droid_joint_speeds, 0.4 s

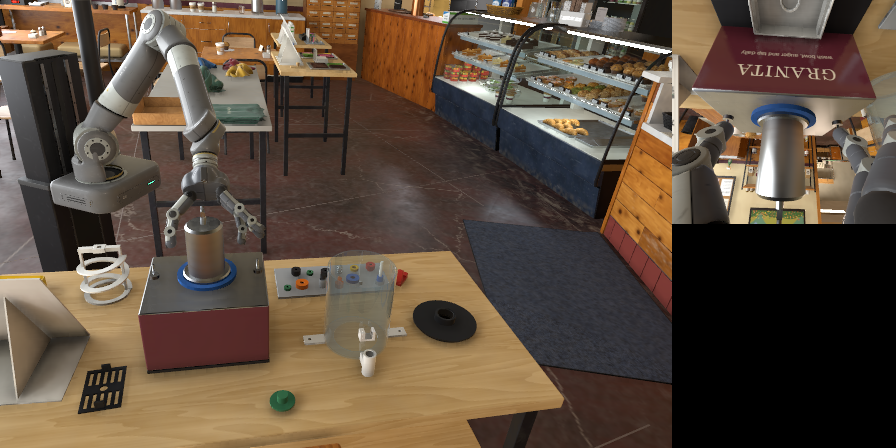R joints -46 33 -71 117 -4 20 -49, 604 -263 214, 35 -60 -72, 86 50 0, 137, tips 0 -81 176, 30 125 157, 0 79 178, -30 123 159. Torso joints 653. Base. Camera 1174 -1109 787, -26 85 -47, 95 32 6

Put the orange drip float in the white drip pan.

[0.01, -0.02, 0.06, -0.06, -0.01, 0.05, -0.03, 0.26, 0.000, 0.032, -0.002, 0.000, 0.000, 0.000, 0.000, -0.032, 0.000, 0.000, 0.000, 0.000, 0.000, 0.000, 0.000, 0.000]
